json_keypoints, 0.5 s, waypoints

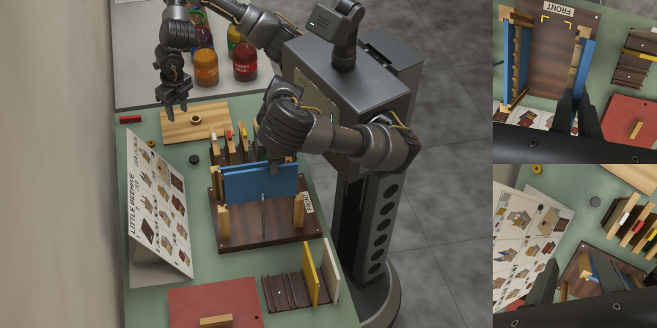R 422 -308 1088, 0 0 -100, -94 -34 0, 45. L 287 25 1069, 0 0 -100, 35 94 0, 9. Base. Camera 925 1047 2382, -32 -60 -73, -86 50 -3
{"right": {"points": [421.7, -307.7, 1208.3, 452.2, -296.9, 1088.2, 391.0, -319.3, 1088.3]}, "left": {"points": [287.0, 25.8, 1188.7, 291.9, 39.0, 1068.6, 281.7, 11.7, 1068.7]}, "base": [0.0, 0.0, 0.000]}

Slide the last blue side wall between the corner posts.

{"right": {"points": [422.1, -307.5, 1208.1, 452.6, -296.7, 1088.1, 391.4, -319.1, 1088.2]}, "left": {"points": [287.3, 23.5, 1102.0, 291.5, 33.2, 982.1, 284.4, 14.2, 982.0]}}
